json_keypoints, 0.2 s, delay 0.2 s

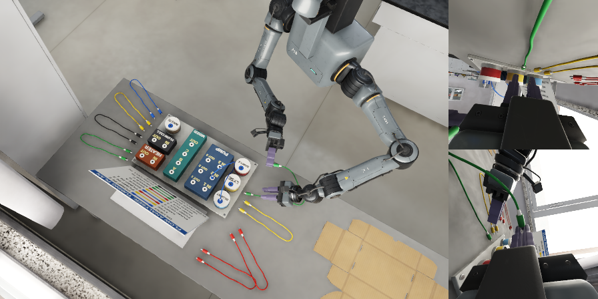R 498 291 905, 71 70 0, 1 -1 100, 4. L 565 370 815, 56 -60 -57, 73 68 0, 21. Base. Camera 1021 625 2249, -27 -33 -91, -83 56 4
{"right": {"points": [412.3, 206.8, 904.4, 497.8, 291.0, 892.5, 497.9, 290.8, 916.5]}, "left": {"points": [497.9, 441.7, 883.5, 580.0, 383.8, 814.7, 550.2, 355.8, 814.8]}, "base": [0.0, 0.0, 0.000]}

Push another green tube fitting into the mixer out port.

{"right": {"points": [412.2, 206.9, 904.4, 497.7, 291.0, 894.6, 497.9, 290.9, 914.6]}, "left": {"points": [500.8, 438.0, 881.8, 583.2, 380.3, 813.2, 553.5, 352.2, 813.2]}, "base": [-0.2, -0.2, 0.000]}
